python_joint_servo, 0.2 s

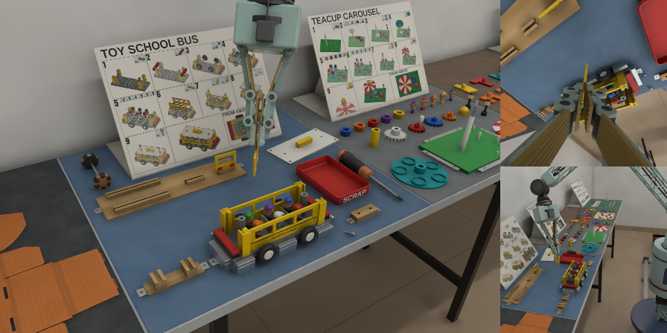R joints 67 39 89 25 65 48, 449 -670 163, 28 31 -91, -78 62 -3, 2. Torso joints 22. Base. Camera 860 -19 579, -44 -72 -54, -86 51 2
arm.servo_j([1.173, 0.680, 1.560, 0.429, 1.135, 0.833])
arm.gripper.move(0.002)
torso.move(0.022)
base.move(0.000, 0.000, 0.000)

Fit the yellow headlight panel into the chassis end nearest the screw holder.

arm.servo_j([1.144, 0.708, 1.530, 0.314, 1.322, 0.585])
arm.gripper.move(0.000)
